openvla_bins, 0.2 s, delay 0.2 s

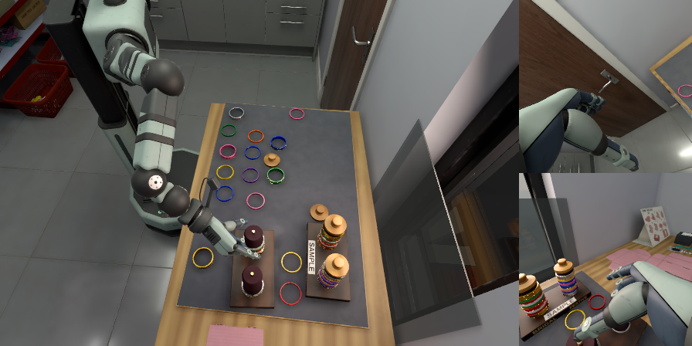R -21 157 724, 72 16 67, 33 77 -54, 58, tips 12 -8 104, 13 88 104, 5 37 62, -8 34 55. L -6 -611 970, -1 56 83, -98 14 -11, 81, tips 13 10 103, 18 -89 104, 3 -89 105, -11 -90 102. Base. Camera 893, 1 -56 -83

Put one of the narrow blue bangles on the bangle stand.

135 97 152 127 125 123 184 128 128 128 128 128 128 128 128 128 128 128 128 128 128 128 128 128 128 255 128 128 128 128 128 128 128 128 128 128 128 128 128 128 128
